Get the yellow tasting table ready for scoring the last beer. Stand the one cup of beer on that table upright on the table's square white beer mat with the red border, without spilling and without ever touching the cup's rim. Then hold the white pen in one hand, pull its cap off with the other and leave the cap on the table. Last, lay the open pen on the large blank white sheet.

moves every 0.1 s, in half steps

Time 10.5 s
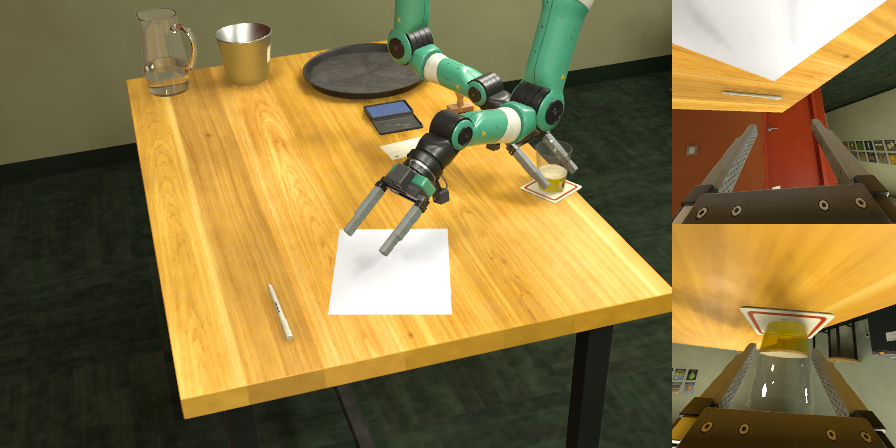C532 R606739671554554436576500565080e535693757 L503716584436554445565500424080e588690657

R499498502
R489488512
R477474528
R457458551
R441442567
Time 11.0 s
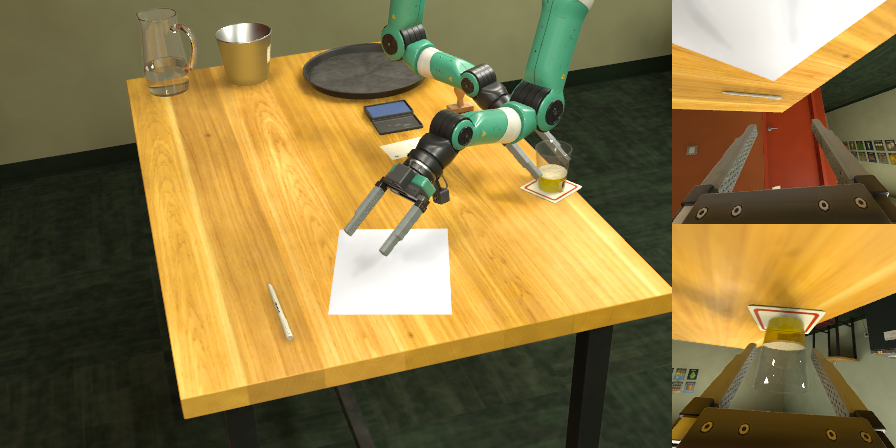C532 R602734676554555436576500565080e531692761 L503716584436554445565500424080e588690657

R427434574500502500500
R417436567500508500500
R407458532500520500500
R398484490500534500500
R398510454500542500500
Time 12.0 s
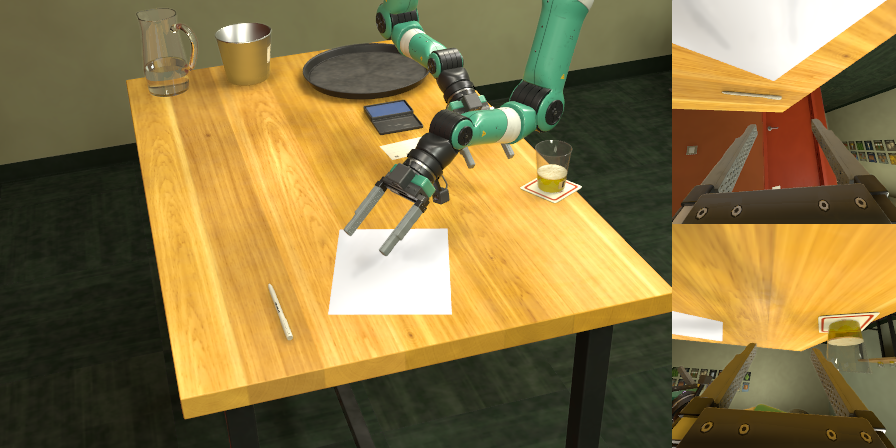C532 R570729675529556422594500535080e529687779 L503716584436554445565500424080e588690657

hold
hold
hold
B501500501
B507497507
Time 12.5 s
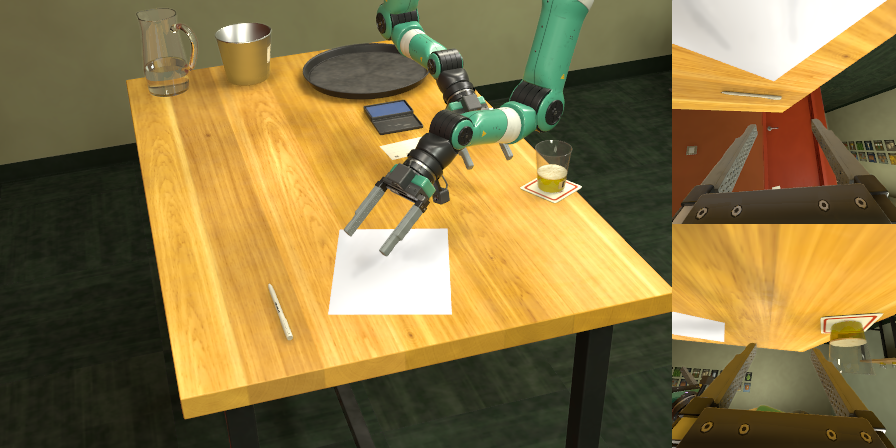C532 R570729674529556422594500535080e529687779 L503716584436554445565500424080e588690657

B519491518
B533483532
B545478544
B553475551
B556474554
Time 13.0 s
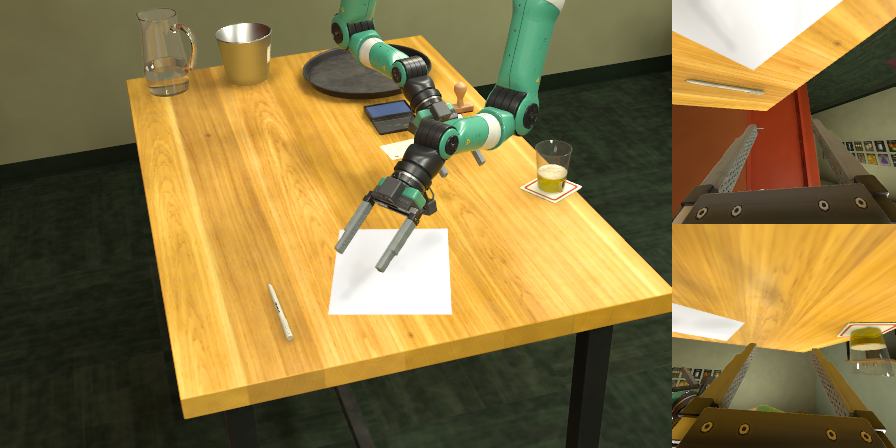C532 R553729668539556427588500547080e502687767 L499716569444554437575500434080e576690654

B555474553
B549477549
B540481540
B528487528
B514493514
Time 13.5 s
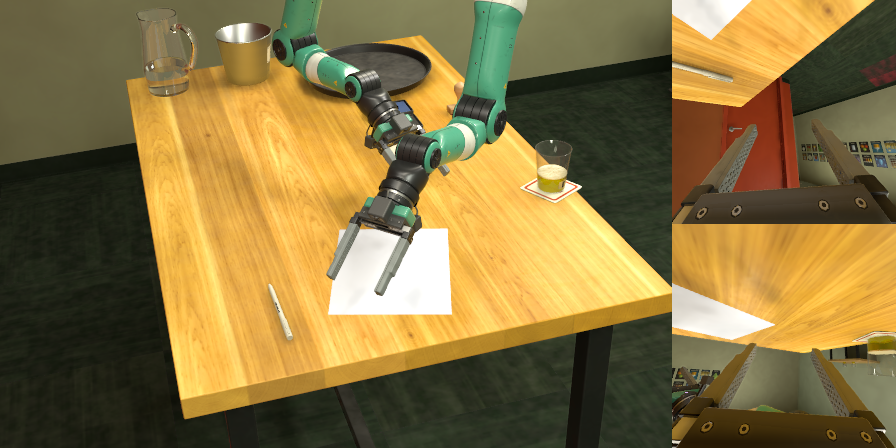C532 R537729658550556433580500560080e470687748 L497716553454554430584500445080e560690647

hold
hold
hold
hold
hold
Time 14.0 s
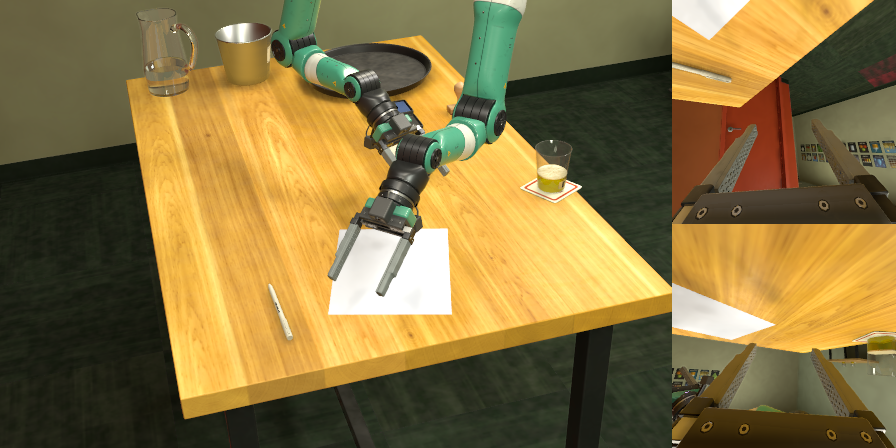C532 R537729659550556433580500560080e469687747 L498716553454554430584500445080e560690647

R486500488500502500460 L499500502502500501460
R468498472500506500460 L499502502503500502460
R443498445500510500460 L497502505506500506460
R421496424498514499472 L496504507507500507472
R404496410498516499500 L492506512509500511500
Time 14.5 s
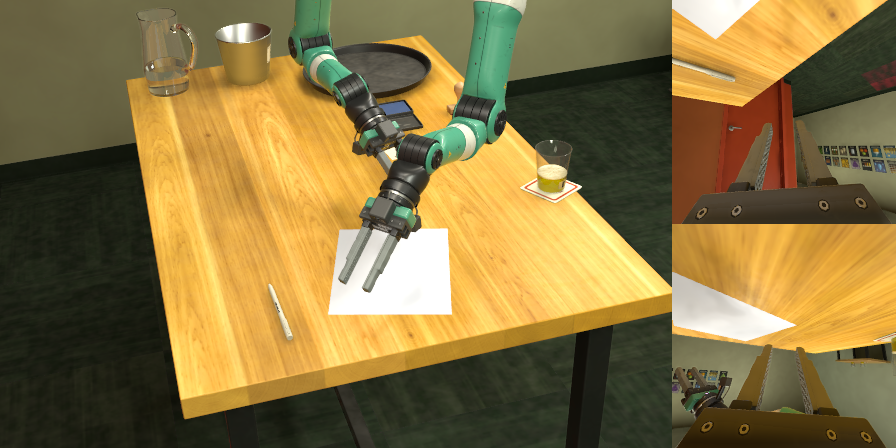C532 R527729649546555430584499555034e478688750 L497717554452555431584505445034e560690647

R397494405496516499500 L489508512513502513500
R396496404497516501500 L488508514516502516500
R396496404497518501500 L488508514518502517500
R396498404497518501500 L487508516518502517500
R396500404497518501500 L487508516518502517500
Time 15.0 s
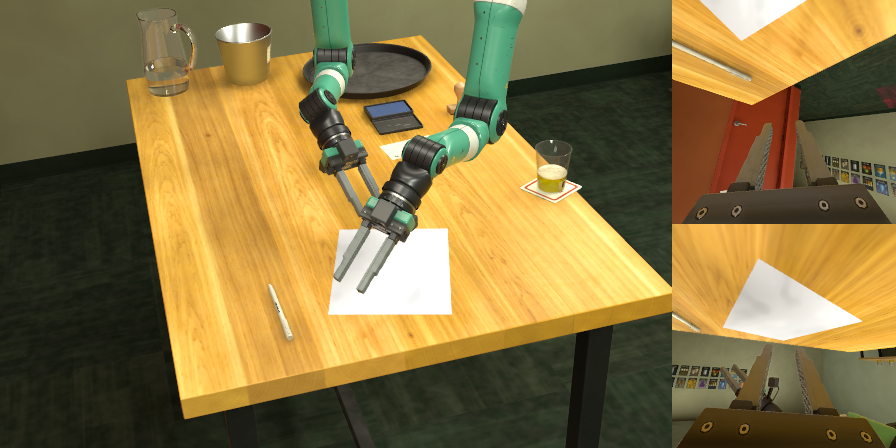C532 R507728630538554425589500545034e491692737 L495718557446556438582519446034e560690647

R397500402497518501500 L487508516516502516500
R397502402500520500500 L487508516516500516500
R398502404500518500500 L489510517518500517500
R398504404500518500500 L490508515518502517500
R398506404497518501500 L488508514516502516500
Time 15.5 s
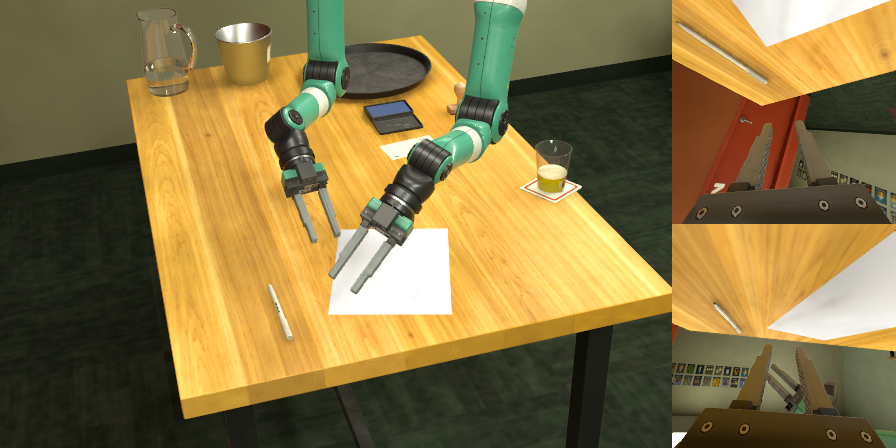C532 R483729607528552420594500533034e487694716 L492720560437557446578537449034e561690646

R400510402499518502500 L488506514516502516500
R401514403499518502500 L488506514514500514500
R409518406500518500500 L492504512511500512500
R429524422500514500500 L496504507509502508500
R453528445500510500500 L497504505
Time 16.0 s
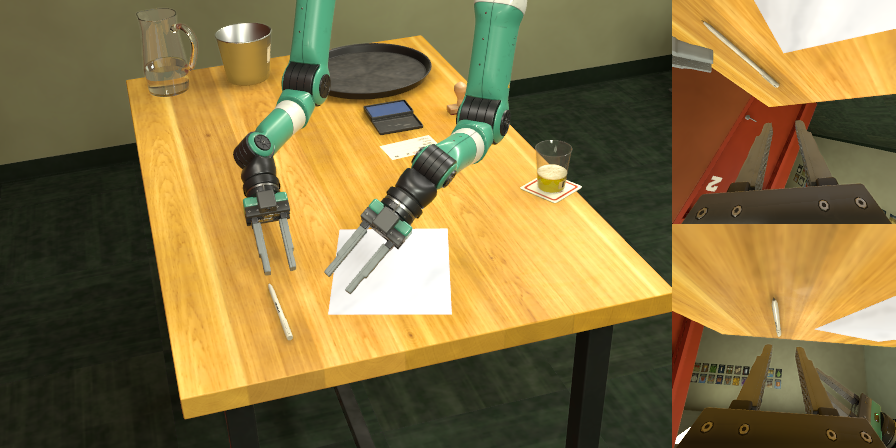C532 R464732588519551416598499522034e477688695 L490721563432555452573549452034e561690646

R478522468
L499500502502500501500
hold
R500502500
hold
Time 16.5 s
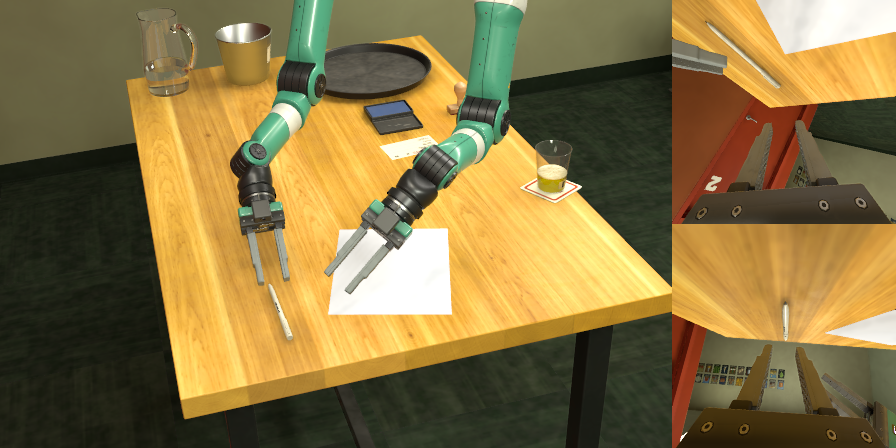C532 R462734585517551416598500520034e475686690 L490721563432555453573550453034e561690646

hold
R502510494506502502500
R503522488511500502500
R503540481514500504500
R503550481515500503500
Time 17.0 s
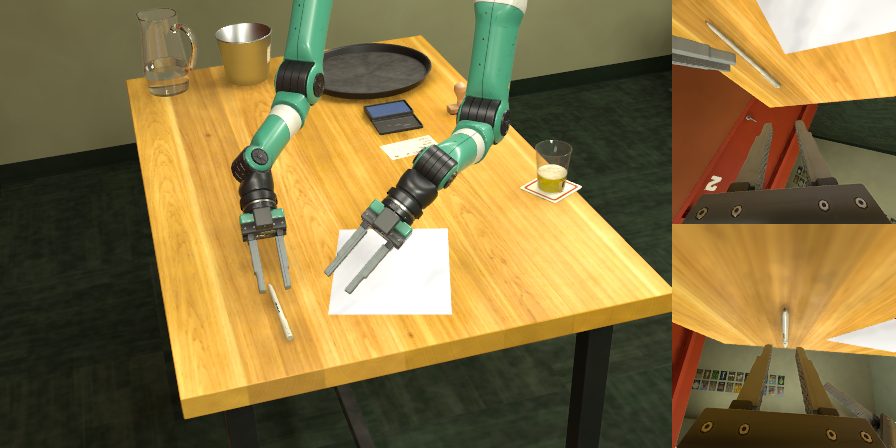C532 R462739583516556419598500520034e474684687 L490721563432555452573550453034e561690646

R503548485512500503500
R503536492
hold
hold
hold
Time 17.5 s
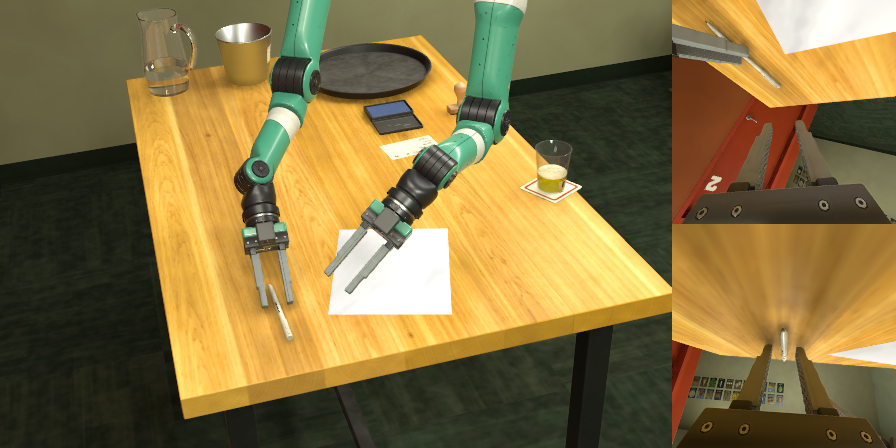C532 R463745581516560422598500520034e472680680 L490721563432555452573550453034e561690646

R500500500500500500466
hold
hold
hold
hold
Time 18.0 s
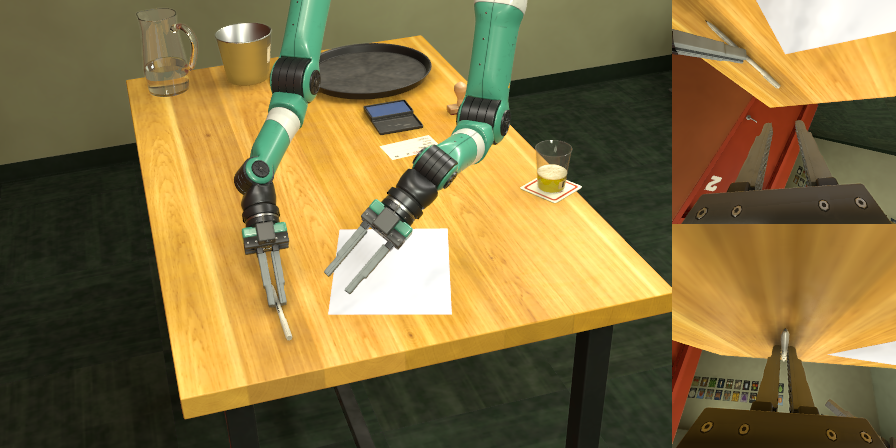C532 R463745581516560422598500520008e472680680 L490721563432555453573550453034e561690646

hold
hold
hold
R503482499499504497500 L499500502502500501500
R508464503500508493500 L499500502502500504500
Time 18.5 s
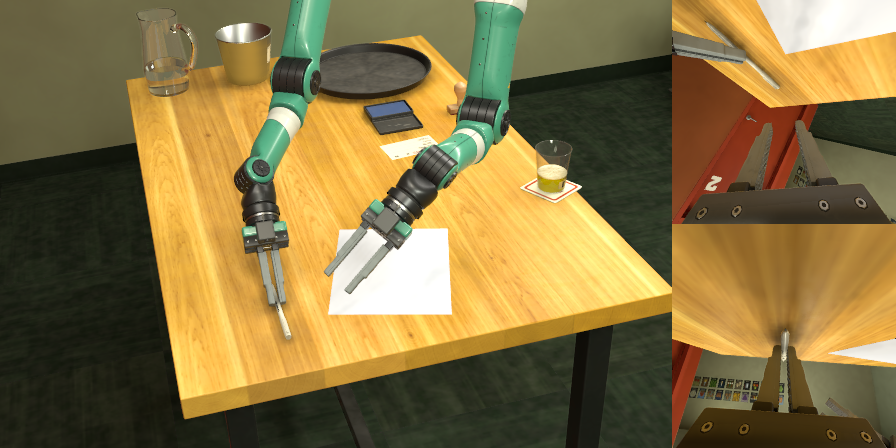C532 R463743581516560421598500519008e473680681 L490721563431555453573550453034e561690646

R520450506496516485500 L498500506507500507500
R529450510494524477500 L499500509509500511500
R537458513491528470500 L497502512514500514500
R539468514491530467500 L494502516518502517500
R539478514491532467500 L492502516518502519500
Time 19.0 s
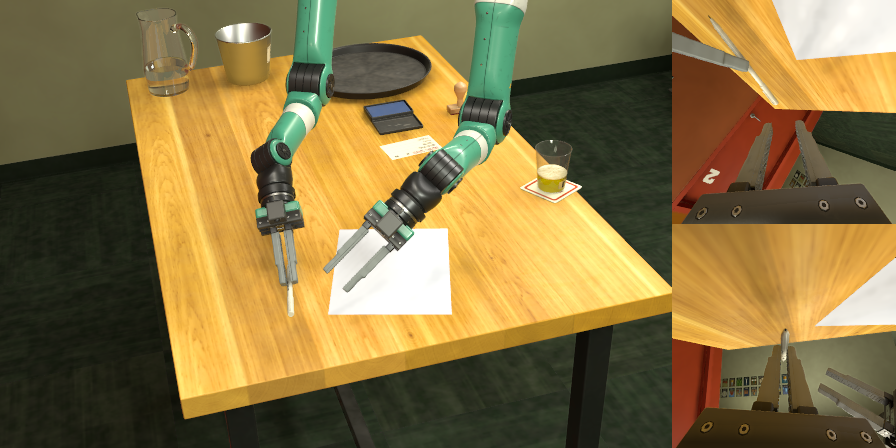C532 R469734584511554416598482501008e479687691 L489722565426553458567561458034e562690646

R540486512491532467500 L489502517518502519500
R540490512491532467500 L484506516518500519500
R539494514491532467500 L480510516519502518500
R536498514491532467500 L475514512518502517500
R536502514489532469500 L471518512514502514500
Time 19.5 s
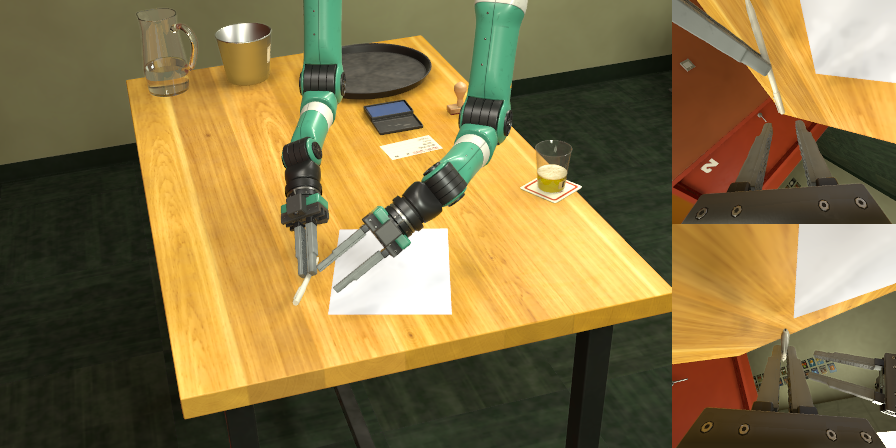C532 R478733587502546411589459480008e485691700 L485723569419547466557575466034e562690644

R529502510491526474500 L473518508511500509500
R523500508493518481500 L479516506
L487508501
R506500502499504494500
hold
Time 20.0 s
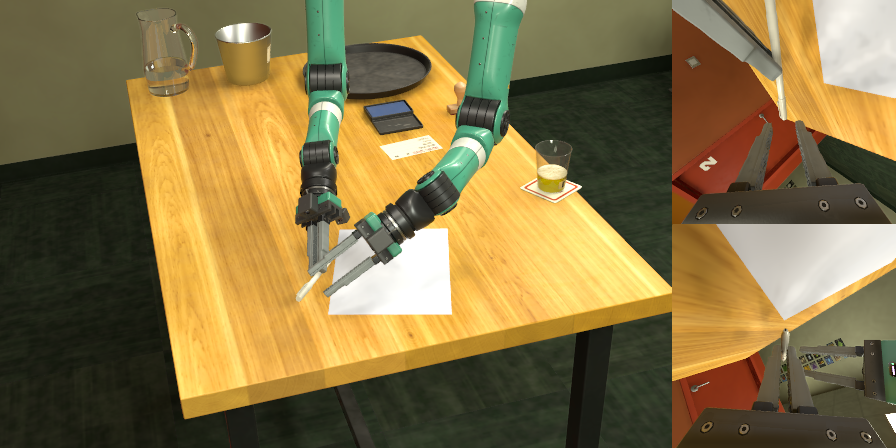C532 R481733588497543410581448473008e488692703 L482726569417546467555578469034e561689643

hold
hold
L492506502
L482514502499500502500
L470522502
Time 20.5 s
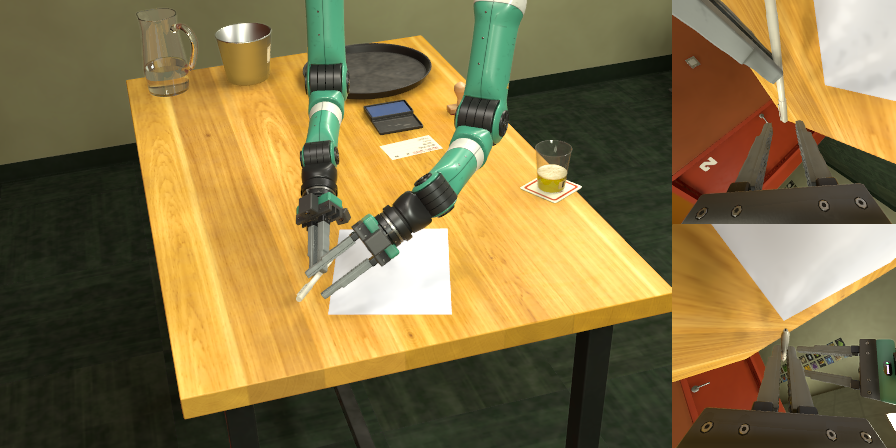C532 R481733588497543410581448473008e488692703 L480727570417546467555578469034e560689643

L464526500
L467522499
L474516499
L486510500
hold
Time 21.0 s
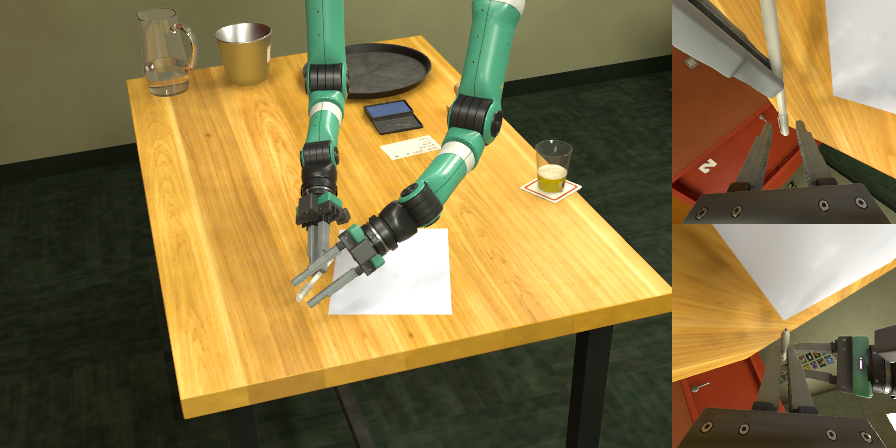C532 R481733588497543410581448473008e488692703 L474731569417545467555578469034e556687640

hold
L501500503500500500466
hold
hold
L500500500
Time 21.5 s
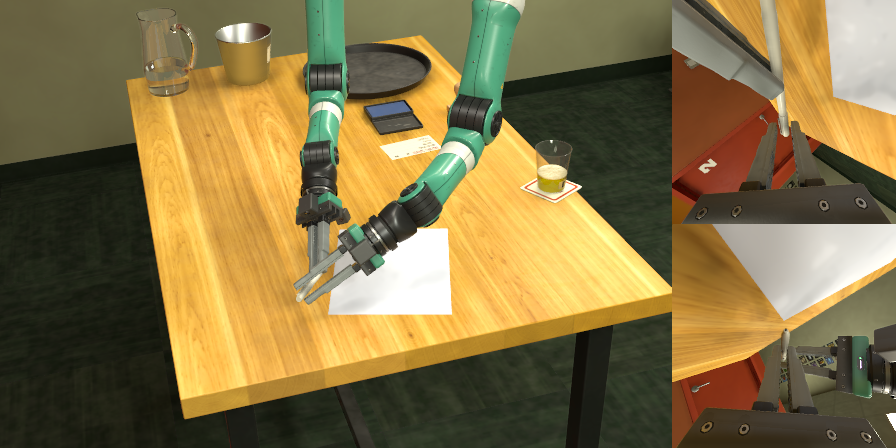C532 R481733588497543410581448473008e488692703 L474731570417545467555578469014e556687640

hold
hold
hold
hold
L497500493
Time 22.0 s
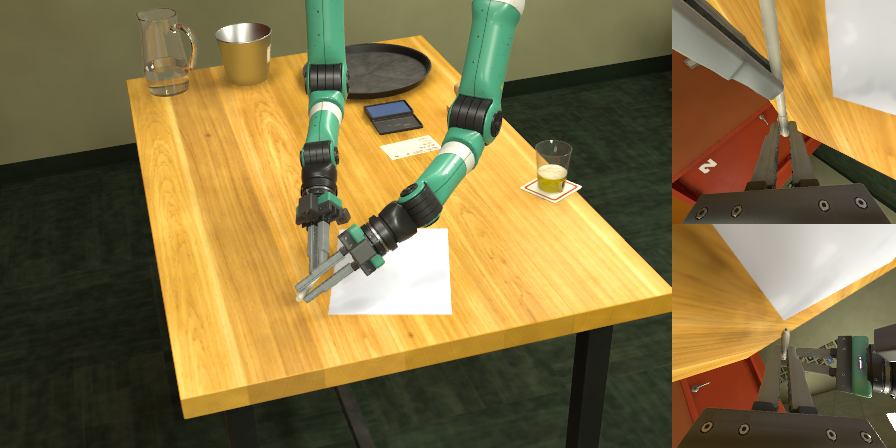C532 R481733588497543410581448473008e488692703 L474731570417545467555578469012e556687640

L495498489
R500500500 L492496480
L488494471
L486494457
L482492447
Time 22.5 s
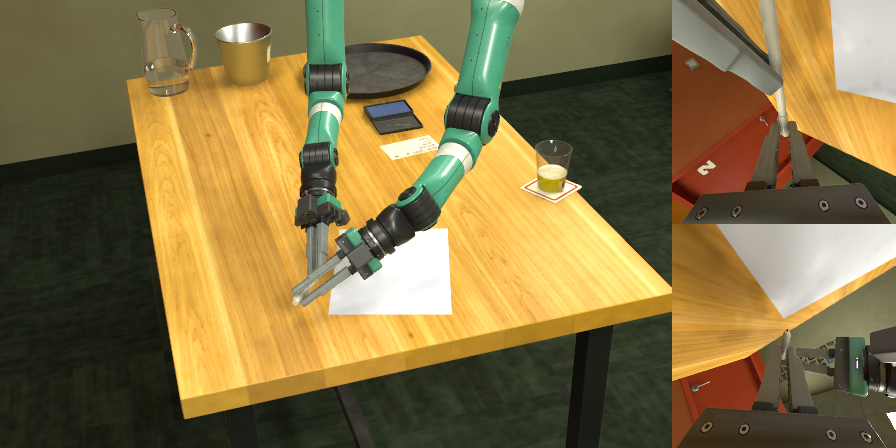C532 R481732586497542410581448473008e487691701 L473731567417546469554578469012e555685636

L482492452
L488496471
L495498482
hold
hold
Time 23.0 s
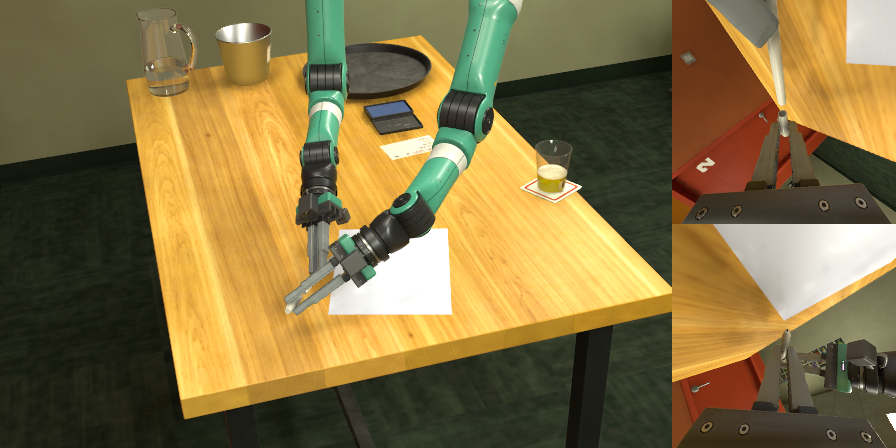C532 R481733588497543410581448473008e488692703 L470730560417545467555578469012e551680629

hold
R502500504502500501500 L502502501496502495500
R507500507502498504500 L501504503495504489500
R516500516506498509500 L501506503490506479500
R524498521507496514500 L503508502488508471500
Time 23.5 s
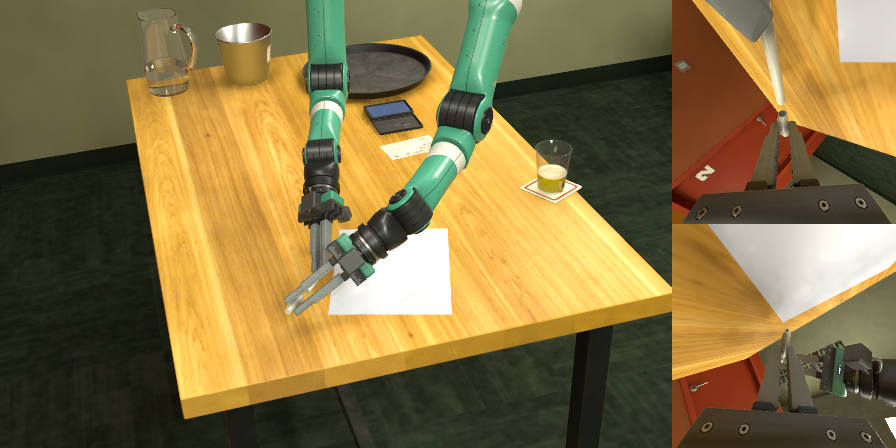C532 R482733589497544410582450473008e488692704 L470731560419549467558574466012e551681630

R532498528509494518500 L504508501486510464500
R537498532511492519500 L506510502484510463500
R539500535513492523500 L504510501482510462500
R541500537513494523500 L506514502483510460500
R541500537513494523500 L506514502483510460500
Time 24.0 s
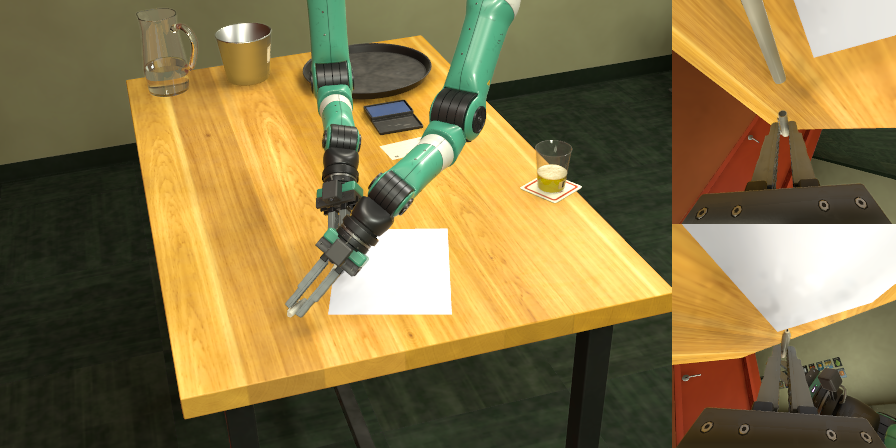C532 R491733597493552415591468473008e490693709 L472733561434567466573548452012e547680630

R541500537513494523500 L506516502483510460500
R541502537513492523500 L506516502482510462500
R541504539513492523500 L507520500482510462500
R539506538513492523500 L507524500483510460500
R539506535513492523500 L507528500483510460500
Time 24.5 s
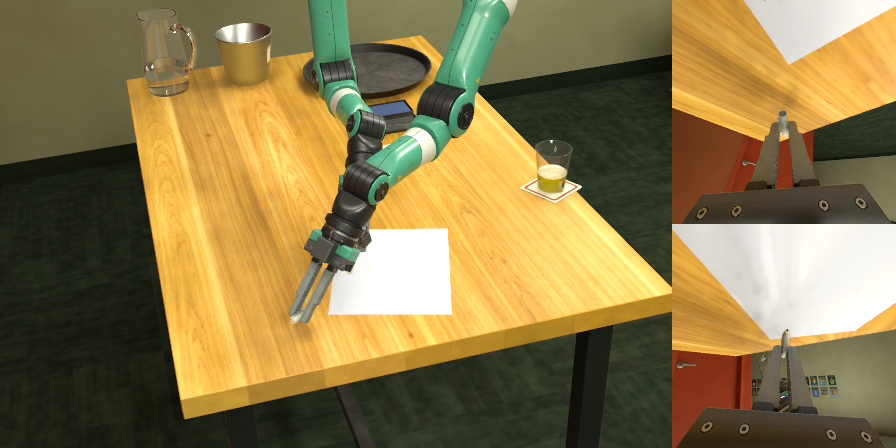C532 R500733605488558420596487476008e491693713 L473737561453579461579518442012e542677630

R536510533512494522500 L507534500486510464500
R532514528511494519500 L507542500487508470500
R524516521508496513500 L504540501492506480500
R516516513 L502530501495502489500
R507512507502498504500
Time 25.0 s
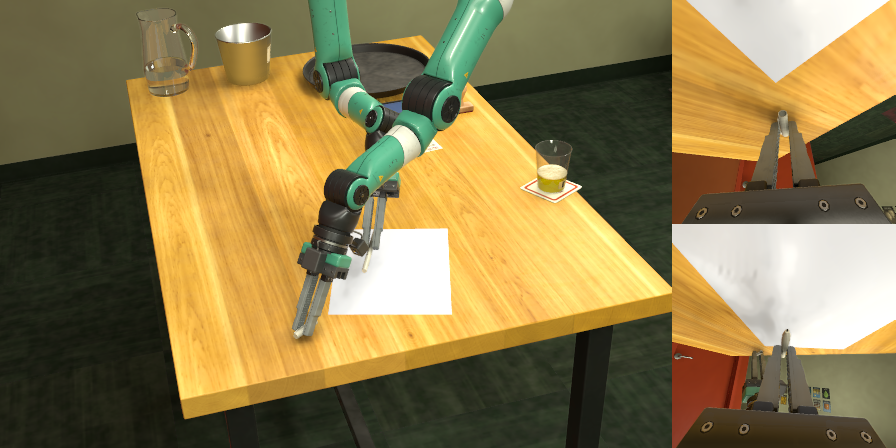C532 R505736610484562423598499479008e492693713 L474745561465583457578500437012e536672629

L499508502498500499500
L500502500
hold
hold
R500512500 L500500500500500500514
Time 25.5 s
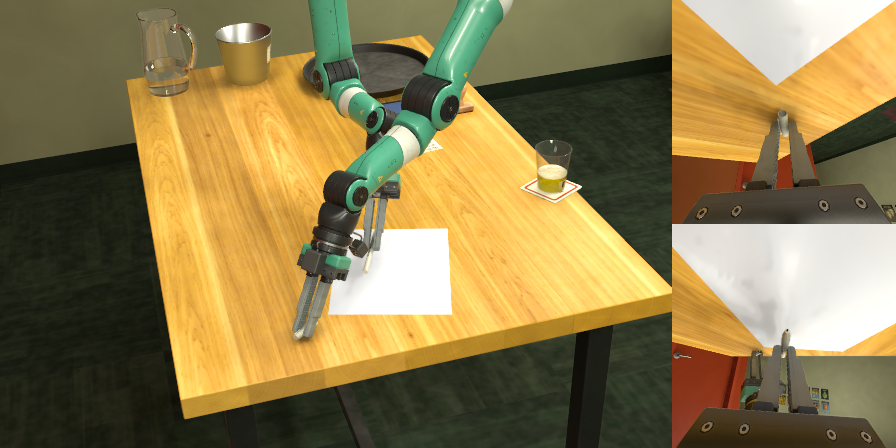C532 R505737610484562423598500479008e492693714 L474745561465583456578499437012e535672629

R500526500501500498500
R500536500
R500538500 L500500500
R500532500
R500524500
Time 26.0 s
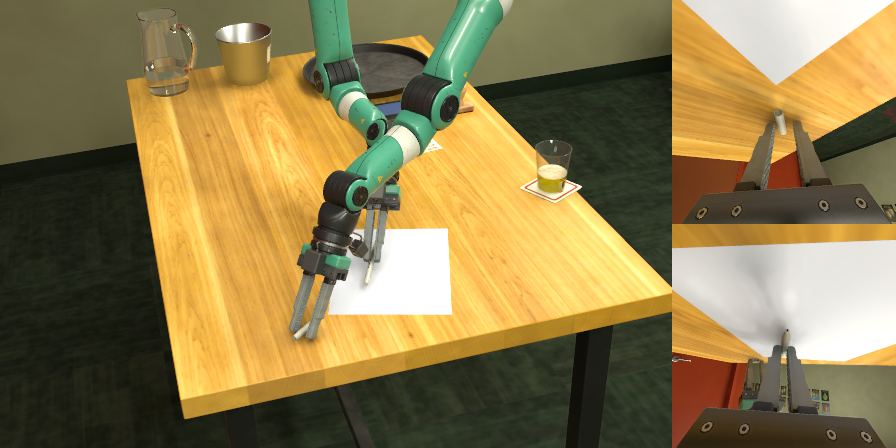C532 R505744610484562423598500479008e493693713 L474745561465583456578499437026e535672629

hold
hold
hold
R500502500503502499518
hold
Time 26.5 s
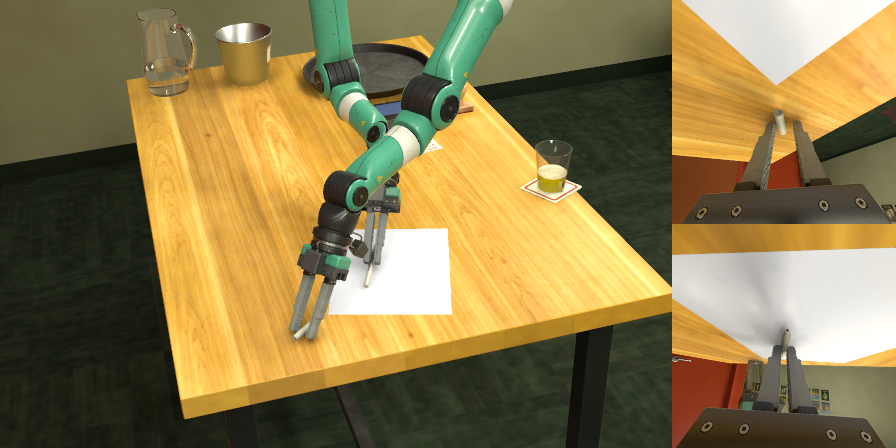C532 R505744610484562423598500479008e493693713 L474745561465583456578499437026e535672629

hold
R500500500500500500500
R500498500500500500540 L500498500500500500540
R501486503497500501540 L502482501498500503540
R501468506494500501540 L503460502494500506540
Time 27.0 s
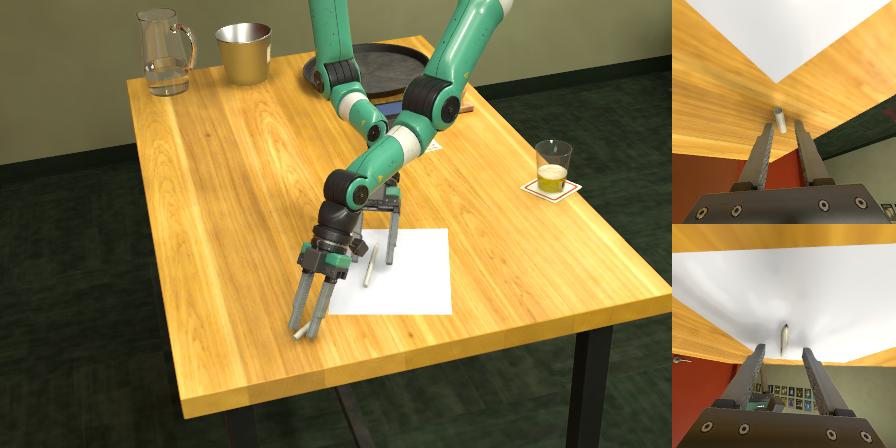C532 R505743610483562423598500479061e493693713 L474744561464582455578500437037e536673629

R505442518489500502500 L507434507484500513540
R507424526481500504500 L508416513475500519535
R507430529479500506500 L510424514475500519500
R503446524482500505500 L508442513480500516500
R501470513489500502500 L504468505489500509500
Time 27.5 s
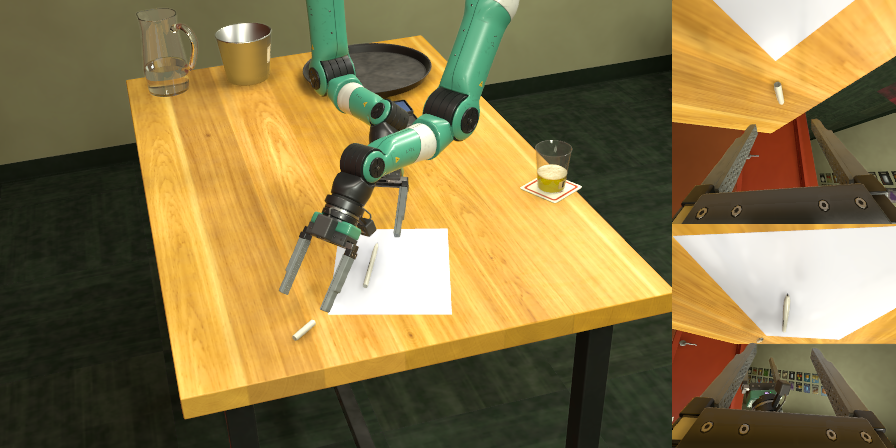C532 R507730615482552416598500479080e490694720 L476729563456570444578499437080e546684640

R501486506 L502486501494500506500
L500496500
hold
hold
hold
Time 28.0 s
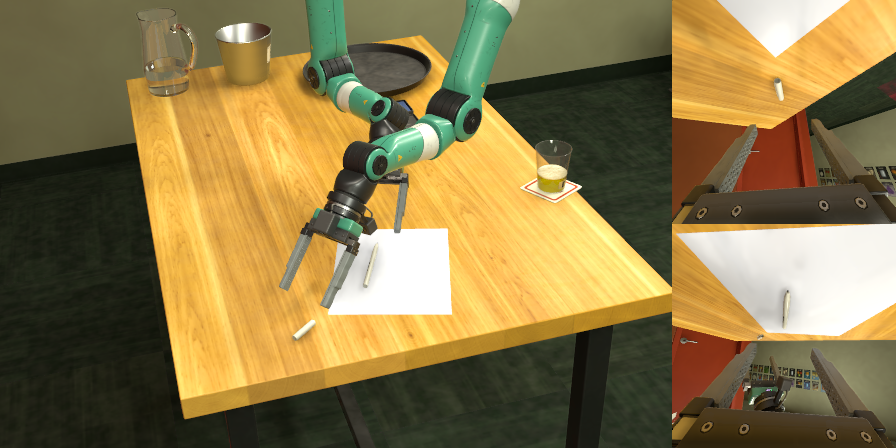C532 R507729616482551416598500479080e489694721 L476728563455569443578500437080e547685641

hold
hold
hold
hold
hold
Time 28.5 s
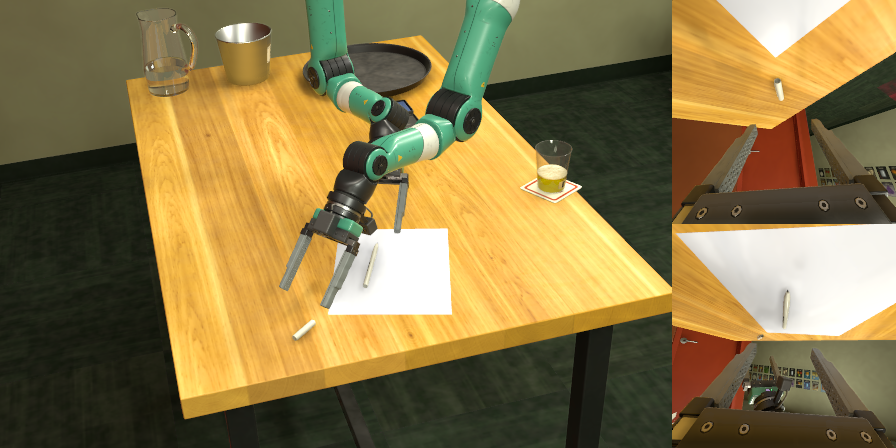C532 R507729616482551416598500479080e489694721 L476728563455569443578500437080e547685641

hold
hold
hold
hold
hold
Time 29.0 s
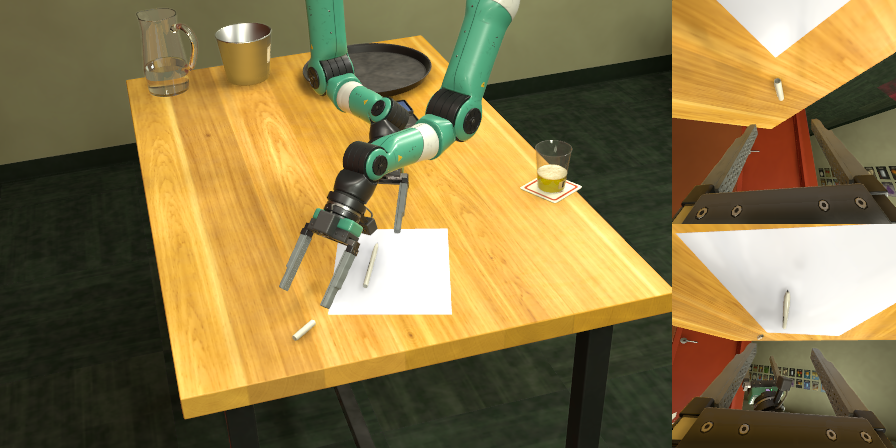C532 R507729616482551416598500479080e489694721 L476728563455569443578500437080e547685641

done
